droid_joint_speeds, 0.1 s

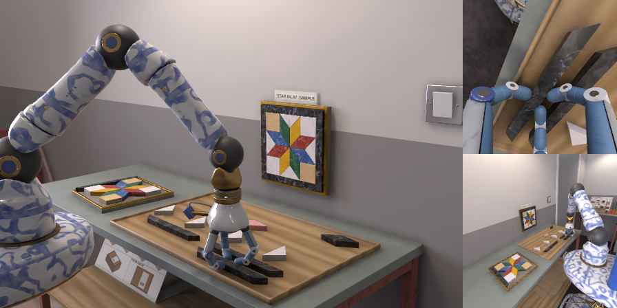R joints 33 40 -21 103 20 41 -64, 366 -352 12, 0 0 -100, 100 -3 0, 25, tips 0 -23 132, 16 11 131, -17 11 131. Torso joints 538. Base. Camera -325 -1110 491, 67 71 -22, 73 -69 -2

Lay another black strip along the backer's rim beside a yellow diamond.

[-0.02, -0.08, -0.03, -0.01, -0.04, 0.09, 0.04, 0.93, 0.000, 0.000, 0.000, 0.000, 0.000, 0.000, 0.000, 0.000, 0.000, 0.000, 0.000, 0.000, 0.00]
